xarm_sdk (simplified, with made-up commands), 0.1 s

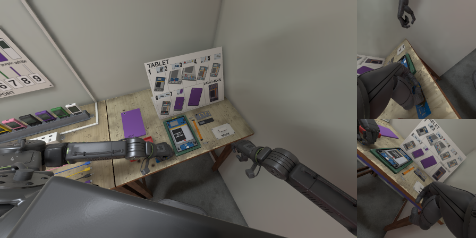R 397 -176 63, 4 3 -100, 83 56 5, 3, tips 14 28 90, 15 51 92, 5 36 62, -8 34 56, -18 32 50. L 336 122 0, 3 -4 -100, -58 81 -5, 0, tips 15 -30 91, 16 -47 92, 6 -37 62, -8 -34 55, -18 -33 50. Base. Head 13 54. Camera 123 16 642, 57 13 -81, 22 -97 0
right.set_servo_cartesian([397.5, -175.8, 62.8, 177.3, -0.2, 123.9])
right.set_gripper_position(34)
right.move_thumb(14.3, 27.7, 90.4)
right.move_index(15.4, 51.1, 92.0)
right.move_middle(4.8, 36.0, 61.7)
right.move_ring(-8.2, 33.9, 55.5)
right.move_little(-18.2, 32.4, 49.6)
left.set_servo_cartesian([336.4, 121.7, 0.3, -177.3, 0.0, -144.3])
left.set_gripper_position(0)
left.move_thumb(14.6, -30.2, 90.5)
left.move_index(15.7, -46.8, 91.8)
left.move_middle(5.6, -36.9, 61.9)
left.move_ring(-8.3, -33.8, 55.3)
left.move_little(-18.1, -32.7, 49.5)
base.move(0.0, 0.0, 0.0)
head.move(12.9, 54.4)

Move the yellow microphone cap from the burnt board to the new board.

right.set_servo_cartesian([397.4, -175.7, 62.9, 177.3, -0.1, 123.9])
right.set_gripper_position(32)
right.move_thumb(14.2, 27.7, 90.4)
right.move_index(15.4, 50.8, 92.0)
right.move_middle(4.8, 36.1, 61.9)
right.move_ring(-8.2, 33.9, 55.6)
right.move_little(-18.0, 32.4, 49.7)
left.set_servo_cartesian([336.4, 121.7, 0.1, -177.3, 0.0, -144.3])
left.move_thumb(14.8, -32.8, 89.6)
left.move_index(15.8, -44.2, 90.4)
left.move_middle(5.6, -36.9, 59.1)
left.move_ring(-8.3, -33.8, 52.3)
left.move_little(-18.1, -32.7, 47.6)
base.move(0.1, 0.0, 0.0)
